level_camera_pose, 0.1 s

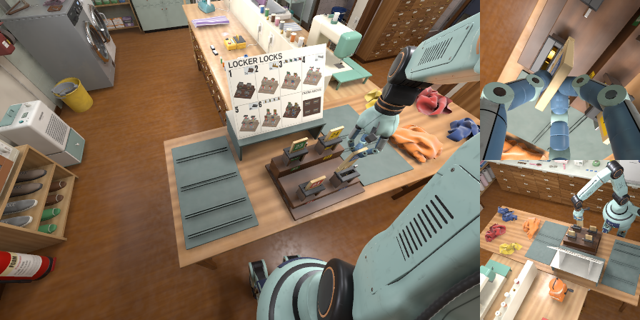R 377 455 347, 2 99 -10, -38 10 92, 5, tips 0 -18 150, 6 3 145, -7 3 145. Base. Camera 715, 0 83 56, 100 0 0
R594614337502599490462510592005t500500500i500500500m500500500 B500500500

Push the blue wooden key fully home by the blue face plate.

R602619338504599489461511591000t500510495i495493495m505494496
